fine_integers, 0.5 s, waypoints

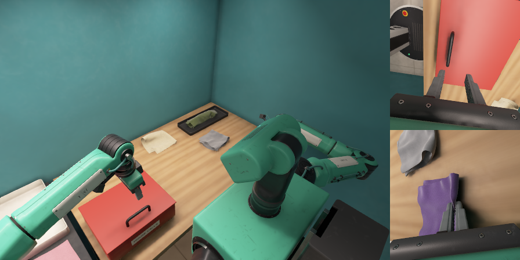R 380 -519 27, 41 39 -83, -1 -90 -43, 4. L 404 172 213, 1 -14 -99, 100 1 1, 39. Base. Camera -63 374 841, 56 -56 -61, -69 -72 3
38040,-51863,2743,-26445,1362,-5587,433,40395,17185,21338,21357,21455,-1419,3943,0,0,0

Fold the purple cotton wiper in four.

38041,-52102,2654,-26456,1379,-5571,415,40400,17182,21353,21356,21449,-1427,3943,1,-2,-1
